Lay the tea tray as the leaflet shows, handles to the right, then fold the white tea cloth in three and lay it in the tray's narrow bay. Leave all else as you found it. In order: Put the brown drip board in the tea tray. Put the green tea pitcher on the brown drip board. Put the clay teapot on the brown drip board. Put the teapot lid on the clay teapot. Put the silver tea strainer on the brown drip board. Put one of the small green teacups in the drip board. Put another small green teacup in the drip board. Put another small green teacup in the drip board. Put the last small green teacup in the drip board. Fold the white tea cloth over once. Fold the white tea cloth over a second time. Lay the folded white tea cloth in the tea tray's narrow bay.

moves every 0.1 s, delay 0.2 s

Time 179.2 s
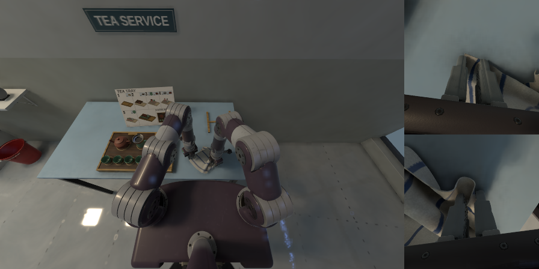C558 R520729331502600494544494410006e522603323 L476728345497600495588505547007e474603335 E500557

R499500501 L501501500
R499501501 L501501500
hold
hold
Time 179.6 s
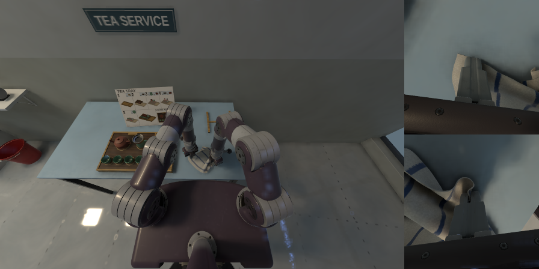C558 R520729331501600494544494410002e522603323 L477728346497600495588505547000e474603335 E500557

hold
L500495499500500500506
L500488499500500500526
L497483498501500499500
L495482497503500498520
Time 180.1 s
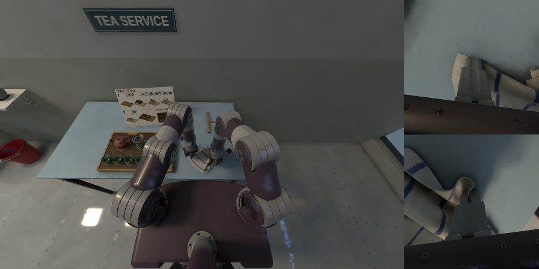C558 R520729331501600494544494410002e523603323 L477727345497600495588505547017e474601334 E500557

L494483496503499498500
L495485497503500499500
L497490498501500499500
L499496499
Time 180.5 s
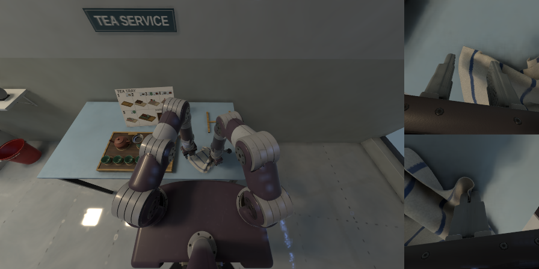C558 R520729331501600494544494410002e523603323 L475720345499600499588501547046e472594334 E500557

L499500499500500500500
L500500499
hold
hold
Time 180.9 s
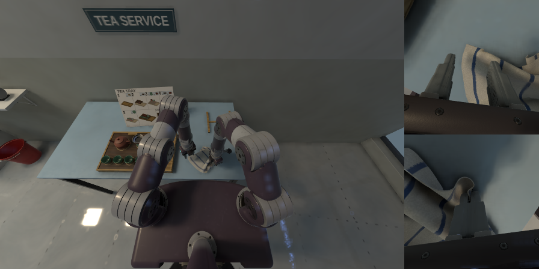C558 R520729331501600494544494410002e522603323 L474718344500600500588500547046e471592334 E500557

L501505497497503499500
L502511495495506498500
L502514494496506498500
L501514496497504498500
